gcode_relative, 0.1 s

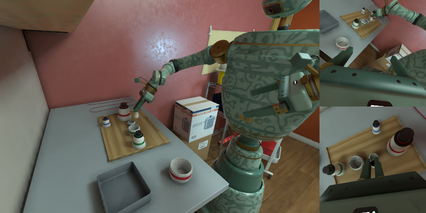R 496 -428 113, 54 -23 -81, -39 -92 1, 11. L 371 68 294, 7 -83 -56, -92 -27 29, 110. Base. Camera 845 205 449, -58 -71 -41, -78 62 3

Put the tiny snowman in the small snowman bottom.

T1 G91 G1 X7.4 Y-3.2 Z-3.0 A0.0 B0.0 C0.0 S8.2
